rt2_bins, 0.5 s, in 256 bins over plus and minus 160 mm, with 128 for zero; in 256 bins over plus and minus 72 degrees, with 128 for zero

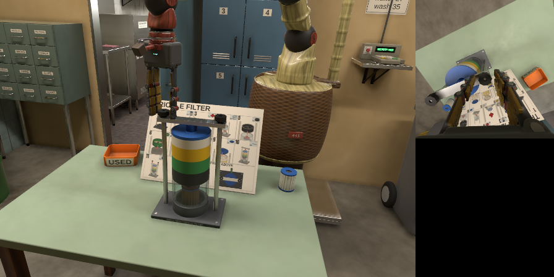R 577 -482 325, 0 0 -100, -48 -88 0, 50. Camera 1337 -331 572, -92 -3 -40, -5 100 4

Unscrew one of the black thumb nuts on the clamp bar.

0 128 128 129 128 128 150 217
